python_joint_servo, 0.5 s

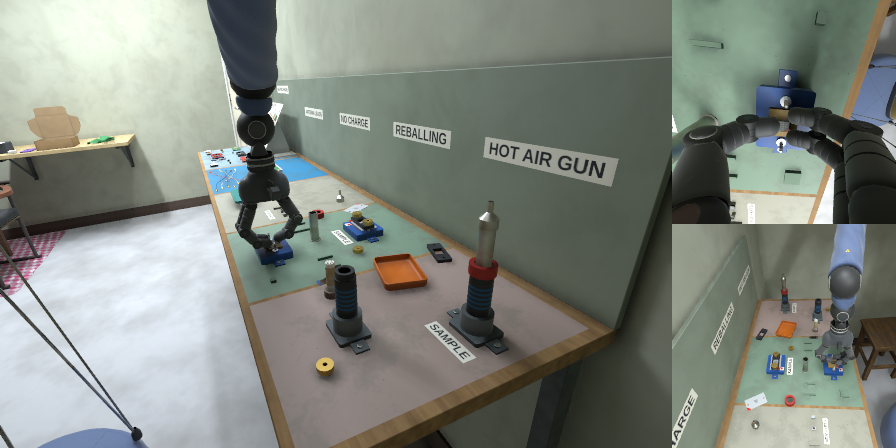R joints 95 31 -118 110 -64 -5 -10, 676 -134 31, -1 0 -100, -100 7 1, 8, tips 0 -16 159, 15 13 160, -15 14 160. Torso joints 753. Base. Camera 465 -853 383, 43 81 -39, 87 -49 -6
arm.servo_j([1.651, 0.549, -2.066, 1.913, -1.119, -0.081, -0.168])
arm.gripper.move(0.008)
arm.move_thumb(0.000, -0.016, 0.159)
arm.move_index(0.015, 0.013, 0.160)
arm.move_middle(-0.015, 0.014, 0.160)
torso.move(0.753)
base.move(0.000, 0.000, 0.000)

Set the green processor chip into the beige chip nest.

arm.servo_j([1.643, 0.548, -2.069, 1.907, -1.112, -0.086, -0.182])
arm.gripper.move(0.006)
arm.move_thumb(0.000, -0.016, 0.158)
arm.move_middle(-0.015, 0.012, 0.160)
